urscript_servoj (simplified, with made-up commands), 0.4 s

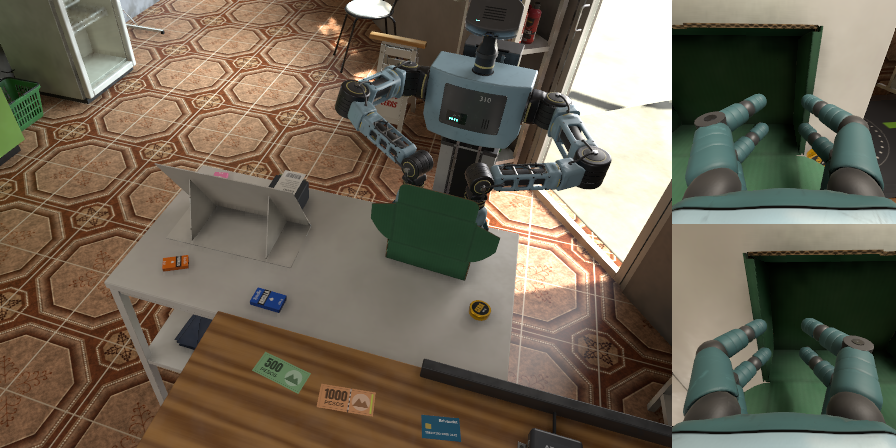R joints 98 25 -105 92 97 -80 -27, 473 -73 943, 0 -3 -100, -4 100 -3, 35, tips 18 -25 130, 19 26 131, -19 26 131, -19 -23 130. L joints 88 34 -92 98 87 -88 -23, 468 109 946, 0 3 -100, -4 100 3, 35, tips 18 26 131, 19 -26 131, -19 -26 131, -19 25 131. Torso joints 702. Base. Camera 1630 184 2022, -67 -28 -68, -41 91 2
right: servoj([1.7185, 0.4371, -1.8383, 1.6127, 1.6945, -1.3896, -0.4664])
right: rq_move(176)
right: set_thumb([0.018, -0.025, 0.130])
right: set_index([0.019, 0.026, 0.131])
right: set_middle([-0.019, 0.026, 0.131])
right: set_ring([-0.019, -0.023, 0.130])
left: servoj([1.5377, 0.5906, -1.6082, 1.7120, 1.5253, -1.5427, -0.4099])
left: rq_move(174)
left: set_thumb([0.018, 0.026, 0.131])
left: set_index([0.019, -0.026, 0.131])
left: set_middle([-0.019, -0.026, 0.131])
left: set_ring([-0.019, 0.025, 0.131])
set_torso([0.702])
set_base([0.000, 0.000, 0.0000])

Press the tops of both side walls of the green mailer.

right: servoj([1.7182, 0.4417, -1.8349, 1.6169, 1.6911, -1.3900, -0.4656])
right: rq_move(162)
right: set_thumb([0.019, -0.031, 0.133])
right: set_ring([-0.019, -0.029, 0.131])
left: servoj([1.5389, 0.5895, -1.6049, 1.7134, 1.5243, -1.5458, -0.4072])
left: rq_move(168)
left: set_thumb([0.020, 0.029, 0.132])
left: set_ring([-0.019, 0.028, 0.132])
set_torso([0.701])
set_base([0.000, 0.000, -0.0002])
